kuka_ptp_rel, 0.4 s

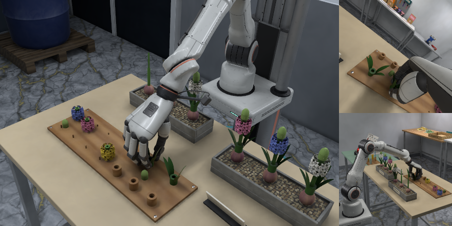R joints -19 22 94 -28 34 19, 717 206 37, 0 -1 -100, 100 7 0, 16, tips 22 47 177, 30 84 179, 6 85 178, -18 81 173, -39 83 155. Torso joints 339. Base. Camera 1207 818 764, -55 -60 -58, -75 66 3

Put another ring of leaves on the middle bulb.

GRIP(0.0)
SET_thumb({thumb_x 0.5, thumb_y 6.2, thumb_z -2.5})
SET_index({index_x -0.8, index_y -1.8, index_z -1.5})
SET_middle({middle_x -0.1, middle_y 0.5, middle_z -0.5})
SET_little({little_x -0.1, little_y 1.3, little_z 0.0})
